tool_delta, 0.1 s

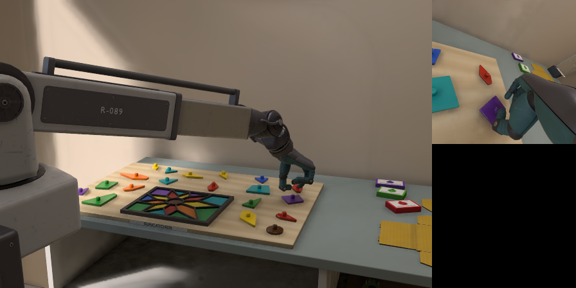R 219 447 1252, 0 100 -1, 90 1 44, 8, tips 17 28 104, 18 67 105, 7 36 87, -9 31 78, -18 32 70. Base. Camera 489, 0 24 97, 100 0 0

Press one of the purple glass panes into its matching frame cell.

R500500501500500500501t500500500i500500500m500500500r500500499l501500500 B500500500
